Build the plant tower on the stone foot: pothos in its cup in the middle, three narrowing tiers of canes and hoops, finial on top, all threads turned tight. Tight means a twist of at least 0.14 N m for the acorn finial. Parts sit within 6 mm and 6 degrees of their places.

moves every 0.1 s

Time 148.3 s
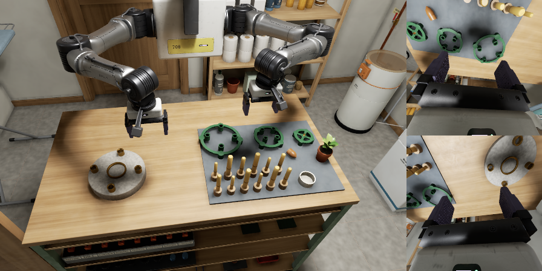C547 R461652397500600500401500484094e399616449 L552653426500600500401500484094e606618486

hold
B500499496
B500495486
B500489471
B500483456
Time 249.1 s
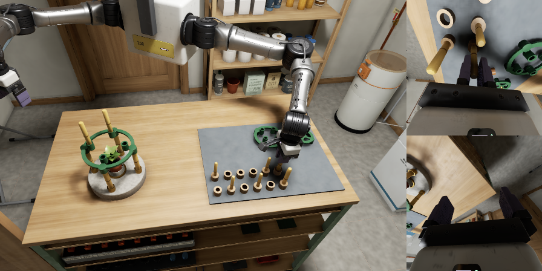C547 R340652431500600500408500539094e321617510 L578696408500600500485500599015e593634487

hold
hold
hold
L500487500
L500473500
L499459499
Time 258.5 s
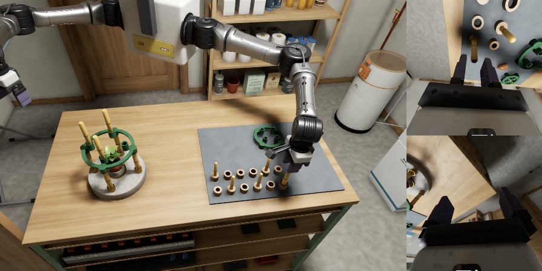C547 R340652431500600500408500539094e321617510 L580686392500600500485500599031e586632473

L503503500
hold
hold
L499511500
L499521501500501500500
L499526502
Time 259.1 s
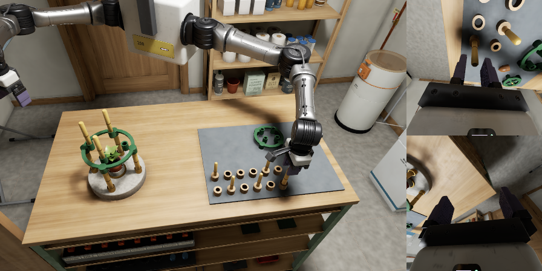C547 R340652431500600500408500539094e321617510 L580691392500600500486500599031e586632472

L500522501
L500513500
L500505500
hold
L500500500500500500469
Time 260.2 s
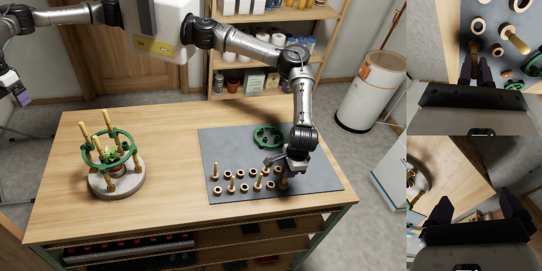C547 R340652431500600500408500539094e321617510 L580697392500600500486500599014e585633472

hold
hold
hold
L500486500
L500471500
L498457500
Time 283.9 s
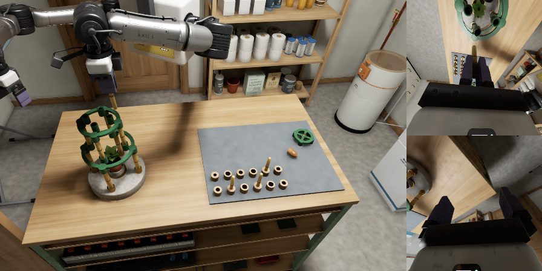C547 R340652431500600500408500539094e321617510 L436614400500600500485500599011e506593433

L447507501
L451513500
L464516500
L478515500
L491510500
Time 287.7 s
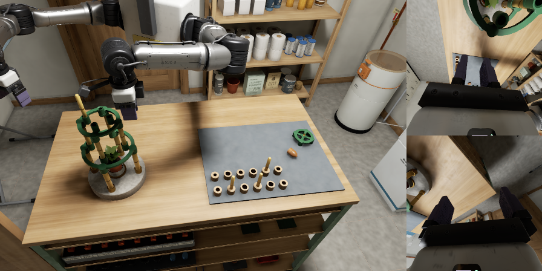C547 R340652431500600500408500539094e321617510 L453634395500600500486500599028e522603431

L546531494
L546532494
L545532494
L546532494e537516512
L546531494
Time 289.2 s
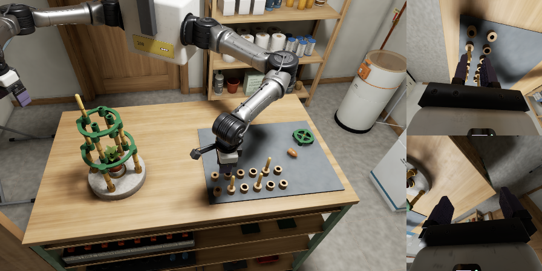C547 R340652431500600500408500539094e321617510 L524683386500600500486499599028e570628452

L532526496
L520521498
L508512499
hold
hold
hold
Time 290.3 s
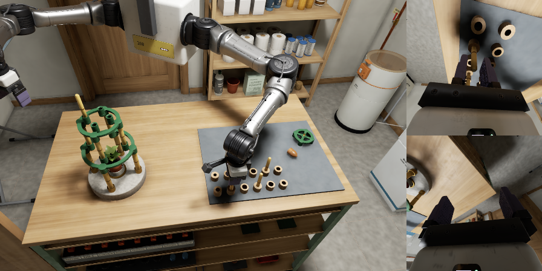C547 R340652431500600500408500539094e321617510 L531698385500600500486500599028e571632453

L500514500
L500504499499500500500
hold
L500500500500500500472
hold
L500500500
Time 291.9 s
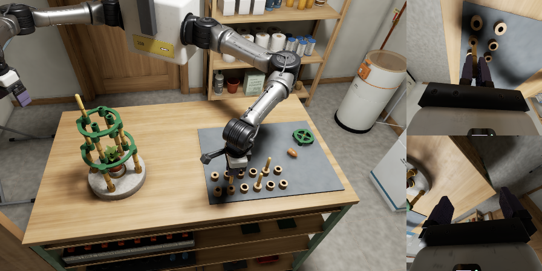C547 R340652431500600500408500539094e321617510 L528684386500600500486500599011e572629454

L464462508
L457466509e487488488
L455468510e484485486
L455468510
L455468510
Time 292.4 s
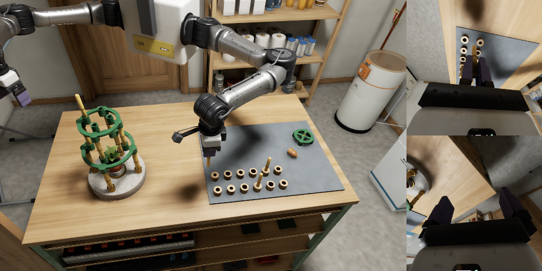C547 R340652431500600500408500539094e321617510 L506666390500600500486500599011e566623448

L455468510500500500500
L454469510
L455469510
L455468510e470480484
L455468510
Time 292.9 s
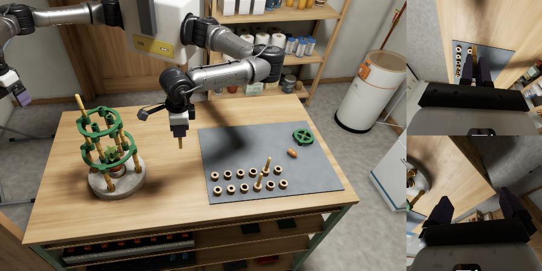C547 R340652431500600500408500539094e321617510 L483650396500600500486500599011e553615440

L455468510
L455468510
L456468510
L455468510e462478491
L455469510e460477493
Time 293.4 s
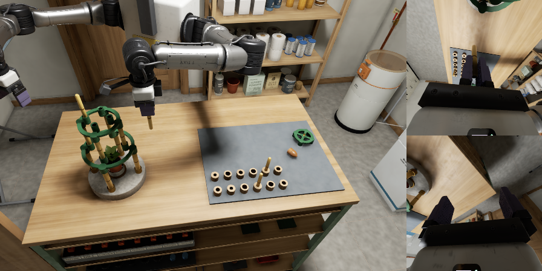C547 R340652431500600500408500539094e321617510 L460633401500600500486500599011e535605434

L455469510e459478495
L455469510e457481496
L453470510e455480499
L452475511
L451484511
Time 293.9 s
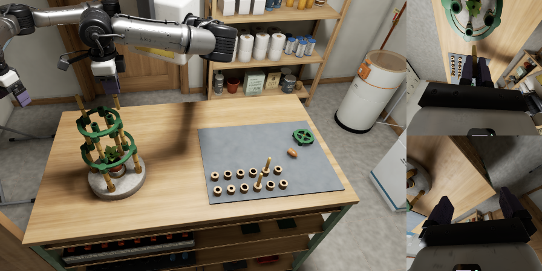C547 R340652431500600500408500539094e321617510 L436619406500600500486500599011e512595433

L452495511
L464505508
L478509505
L491507502
hold
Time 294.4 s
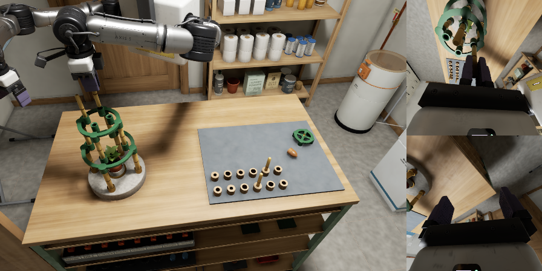C547 R340652431500600500408500539094e321617510 L423620409500600500486500599011e498595433

hold
hold
L501507499e502501499
L502514498e504503498
L501517499
L501515500
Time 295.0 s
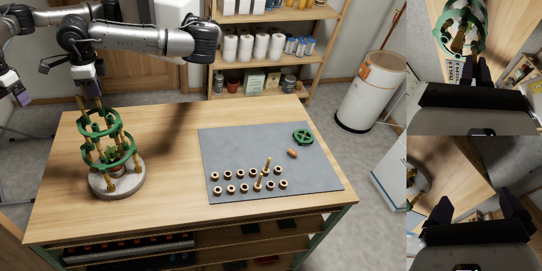C547 R340652431500600500408500539094e321617510 L423626409500600500486500599011e499596432

L500509500
hold
hold
hold
L500501500500500500514
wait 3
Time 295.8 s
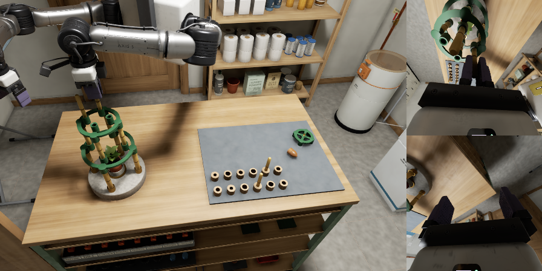C547 R340652431500600500408500539094e321617510 L423627409500600500486500599016e500597432

hold
hold
L500500500
hold
hold
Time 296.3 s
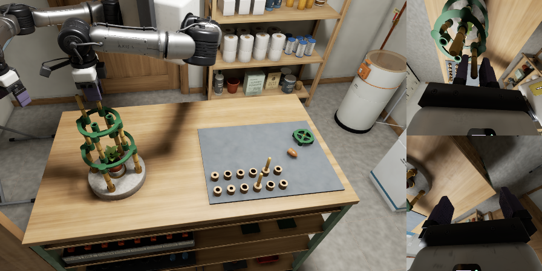C547 R340652431500600500408500539094e321617510 L423627409500600500486500599025e500597431

L500498500
L500487500
L501475500
L504470500
L510474498
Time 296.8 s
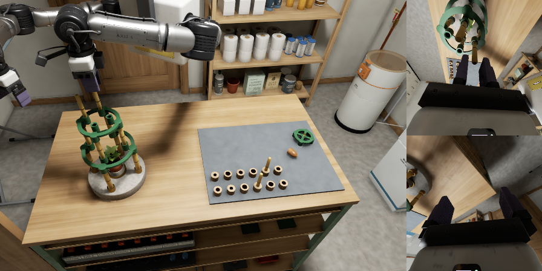C547 R340652431500600500408500539094e321617510 L424618409500600500486500599025e499594433

L523483496
L536493494500500500503e532497501
L545508493e542505499
L547521493e546513498
L548528493e547518499
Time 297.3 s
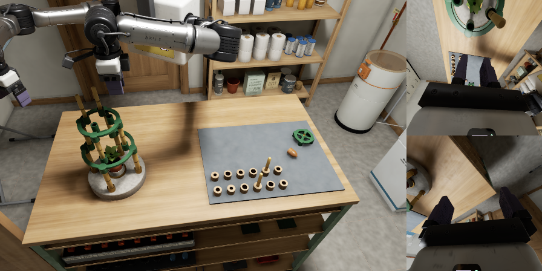C547 R340652431500600500408500539094e321617510 L444620406500600499486501599028e515595433

L548529493e546520501
L549529493501500499500e545520504
L548529493e543519507
L548530493e543518510
L548529493500500500500
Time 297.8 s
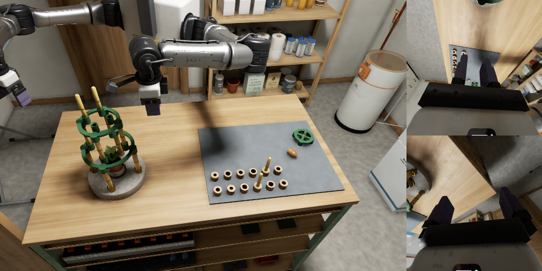C547 R340652431500600500408500539094e321617510 L469635402500600500486500599028e539605436

L548528493
L549529492
L548529493
L548529493
L548529493
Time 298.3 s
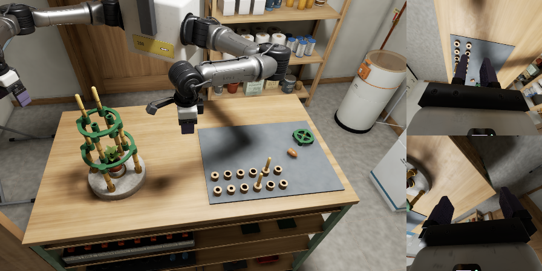C547 R340652431500600500408500539094e321617510 L494650398500600500486500599028e558616443

L548529493
L548529493e527512521
L548529492
L548528492
L548529493
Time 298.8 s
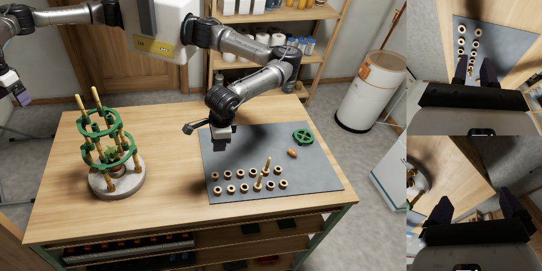C547 R340652431500600500408500539094e321617510 L518665394500600500486500599028e572623454

L548529493
L548529493
L548529493
L548528493
L548528493
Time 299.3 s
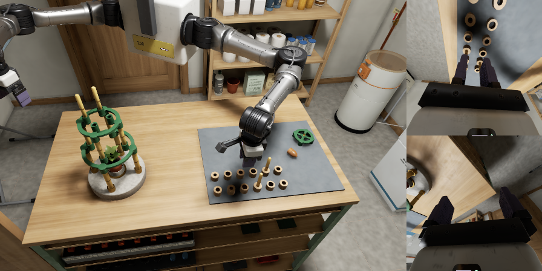C547 R340652431500600500408500539094e321617510 L543680391500600500486500599028e579629463

L545527493
L533525495
L521520497
L509512499
hold
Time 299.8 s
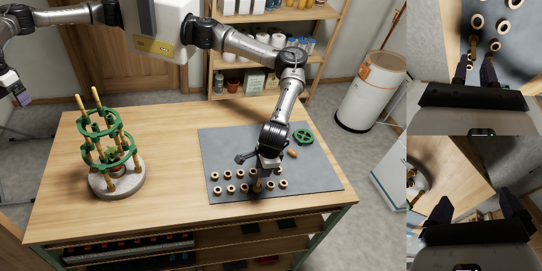C547 R340652431500600500408500539094e321617510 L556690389500600500486500599028e581631465

hold
hold
hold
L499511499
L499521499
L499526499
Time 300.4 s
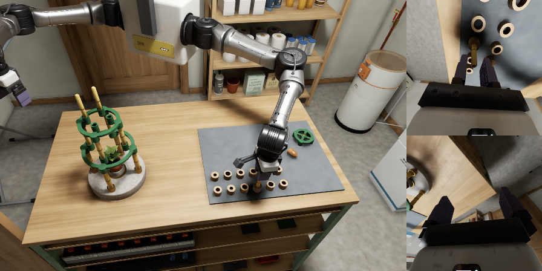C547 R340652431500600500408500539094e321617510 L556695388500600500486500599028e581632465

L499522500
L499514500e498499496
L500505500
hold
L500500500500500500472
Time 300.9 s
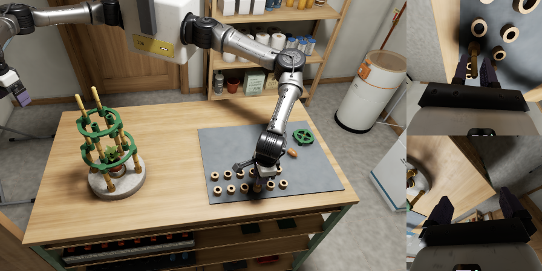C547 R340652431500600500408500539094e321617510 L555700388500600500486500599028e580632463

hold
hold
hold
hold
hold
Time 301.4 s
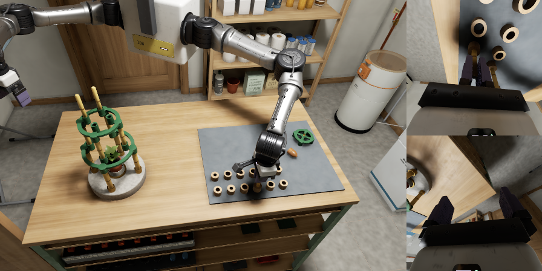C547 R340652431500600500408500539094e321617510 L555700388500600500486500599011e580632463

hold
hold
L500486500
L500471500
L497457499
L491454500
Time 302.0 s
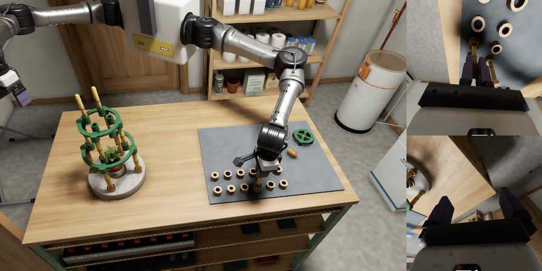C547 R340652431500600500408500539094e321617510 L555690388500600500486500599011e581631465

L475457500
L461465501
L451469500
L449471501e484489481
L449471501e483487481
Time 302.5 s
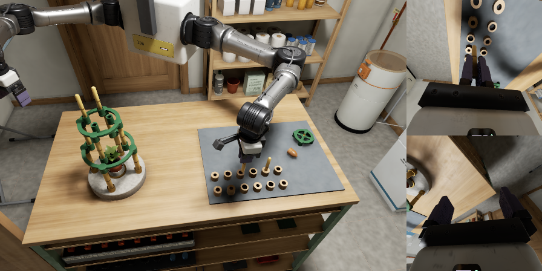C547 R340652431500600500408500539094e321617510 L536671389501600500486500599011e577627459

L449471501e480486479
L449472501
L448472501
L449472501
L449471500
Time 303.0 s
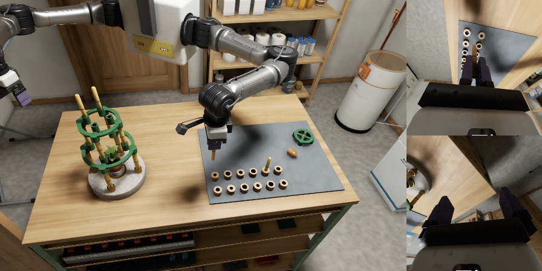C547 R340652431500600500408500539094e321617510 L510657389501600500486500599011e565620448

L449471500
L449472501e467482480
L449472501e465480482
L449471501e463481483
L449471501e460481484
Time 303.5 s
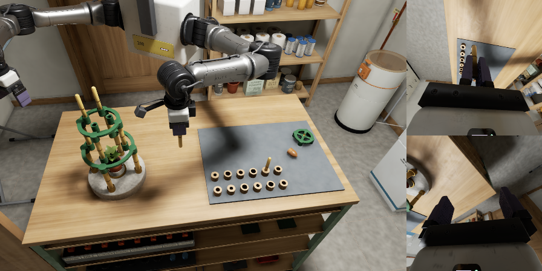C547 R340652431500600500408500539094e321617510 L483642390501600500486500599011e547611438

L449471501e458481486
L449472500e455480488
L449472501
L449471501
L448472501
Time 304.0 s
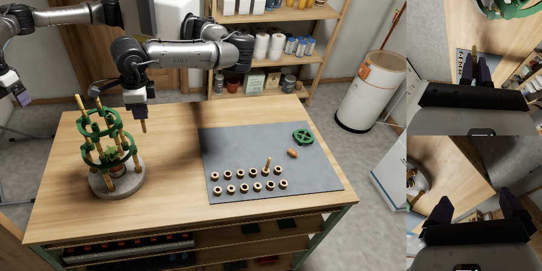C547 R340652431500600500408500539094e321617510 L457627390501600500486500599011e524601432

L448474501
L447478501
L446485501e444488504
L447493501e446492506
L460503501e461499504
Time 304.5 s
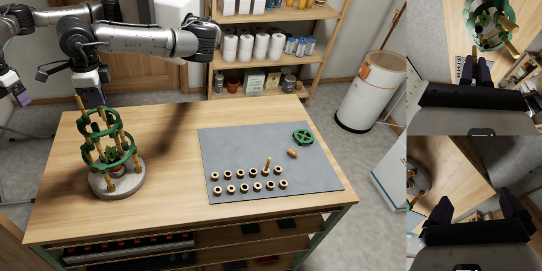C547 R340652431500600500408500539094e321617510 L430617391501600501486500599011e495595433

L475510501e479504502
L490509500
hold
hold
hold
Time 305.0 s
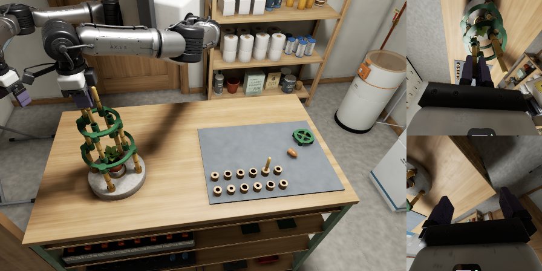C547 R340652431500600500408500539094e321617510 L423620391500600500486500599011e489596433

L500508500500500501500
L501515499
L501519499
L500516500
L499510501
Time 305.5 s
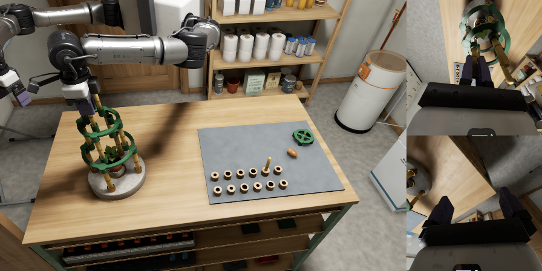C547 R340652431500600500408500539094e321617510 L423627391499600500486500599011e492600431

L500504500
hold
hold
hold
L500500500
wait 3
L500500500500500500514
hold
hold
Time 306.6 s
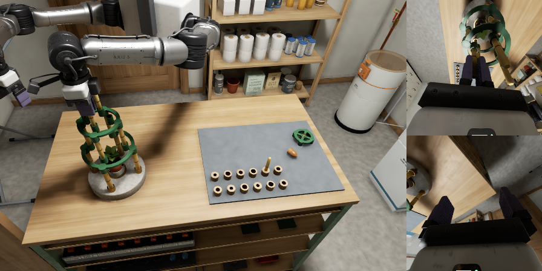C547 R340652431500600500408500539094e321617510 L423627391500600500486500599011e492600431

L500500501
hold
hold
hold
hold
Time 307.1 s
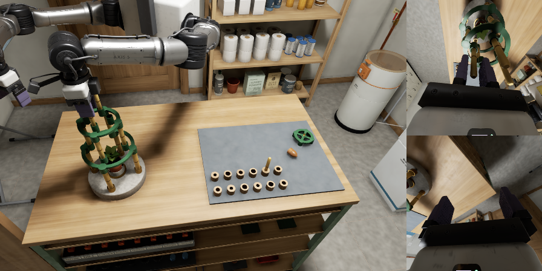C547 R340652431500600500408500539094e321617510 L423627391499600500486500599025e492600431

L500487500
L502475500
L510470501
L522477502
L535494503
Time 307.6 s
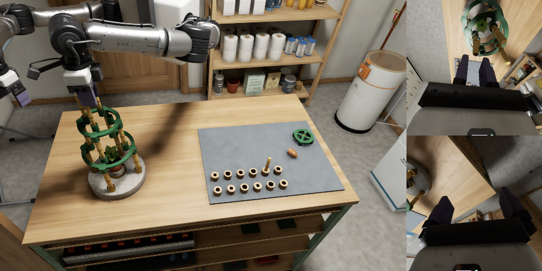C547 R340652431500600500408500539094e321617510 L429616392499600500486500599025e494596433

L543512504500500500503e550505496
L548524505
L550526506
L550527506
L550527505
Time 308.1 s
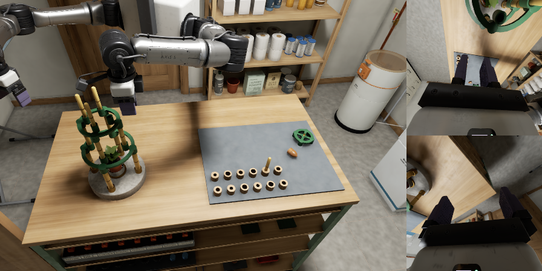C547 R340652431500600500408500539094e321617510 L454628394499600500486500599028e521602432

L551528505e552516509
L551527506
L551527506
L550527506
L550527506
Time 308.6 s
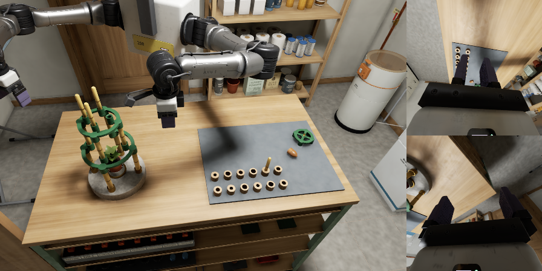C547 R340652431500600500408500539094e321617510 L480642397499600500486500599028e547611438

L550527506
L550527505e540515524
L551527505
L551527505
L550527506
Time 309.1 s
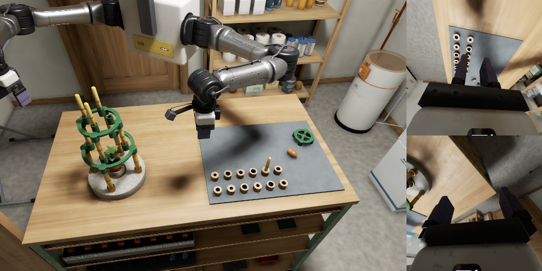C547 R340652431500600500408500539094e321617510 L506656400499600500486500599028e567620450

L550527506
L550527506
L550527506
L550526506
L550526506
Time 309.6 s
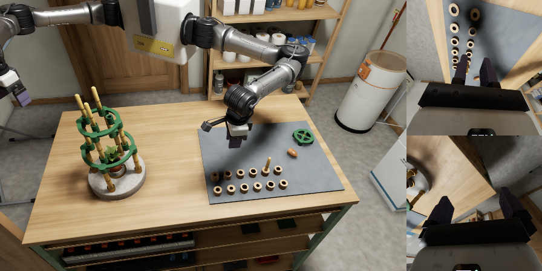C547 R340652431500600500408500539094e321617510 L532670403499600500486500599028e581628466

L550527505
L550527505
L550527505
L549526506
L547526505
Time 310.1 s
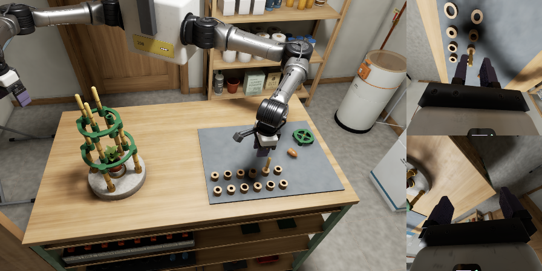C547 R340652431500600500408500539094e321617510 L557684406499600500486500599028e590631479

L536523504500499499500
L522519502
L509511501
hold
hold
hold
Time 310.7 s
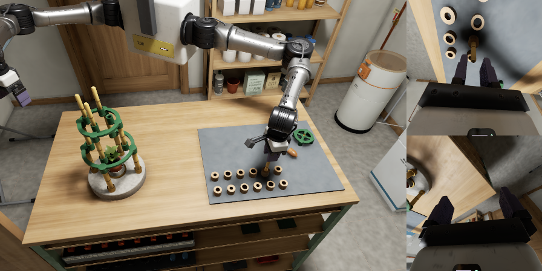C547 R340652431500600500408500539094e321617510 L566691407500600500485500599028e591632483

L500510499
L499520499
L499524500
L499520500
L500512499
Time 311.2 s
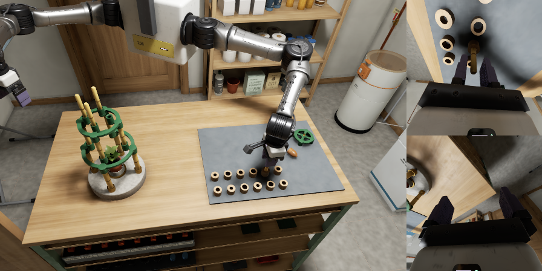C547 R340652431500600500408500539094e321617510 L565699406500600500485500599028e590632481

hold
hold
L500500500500501500472
hold
hold
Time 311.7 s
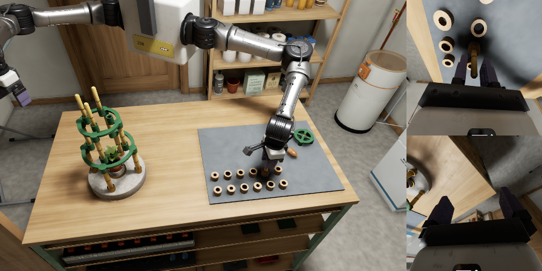C547 R340652431500600500408500539094e321617510 L565700406500600500486500599028e590632481

hold
hold
hold
hold
hold
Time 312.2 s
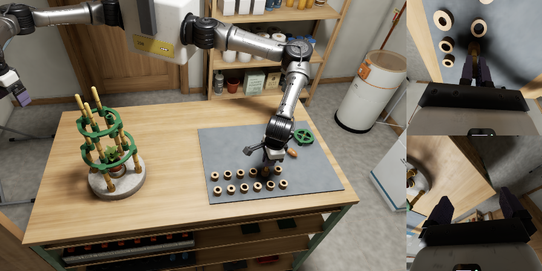C547 R340652431500600500408500539094e321617510 L565700406500600500486500599011e590632481

L500486500
L500471500e502501507
L497458500e502501507
L490453500e500499502
L474457499e497496493
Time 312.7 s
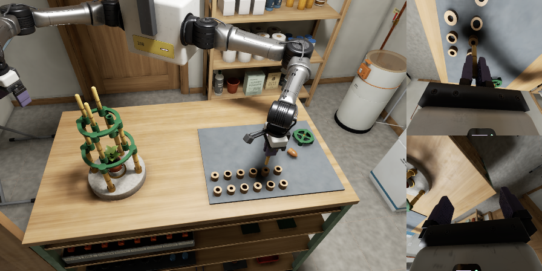C547 R340652431500600500408500539094e321617510 L563682406500600500486500599011e591632483

L459465497
L451471497
L448472497
L448473497
L448473497
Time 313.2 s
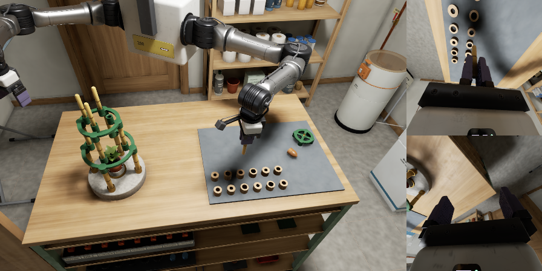C547 R340652431500600500408500539094e321617510 L537667405500600500486500599011e586630472

L448473498e480487471
L448473498e478484470
L448472497
L448473497
L448472497
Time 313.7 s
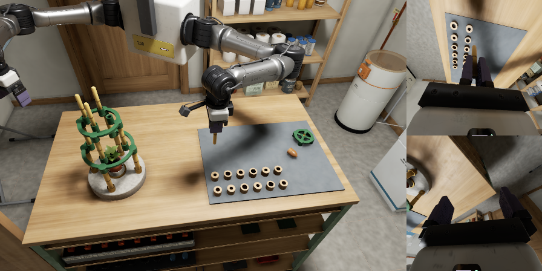C547 R340652431500600500408500539094e321617510 L511653404500600500486500599011e574622457

L448473497
L448473498e465480472
L448473498e463479474
L449472497e461479476
L449473497e459480478
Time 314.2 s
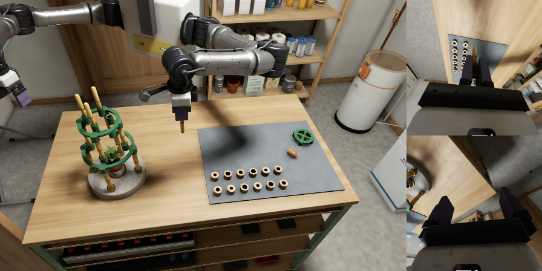C547 R340652431500600500408500539094e321617510 L484639402500600500486500599011e555613442

L448473498
L448473498
L448472498
L448472498
L448473498e450479492
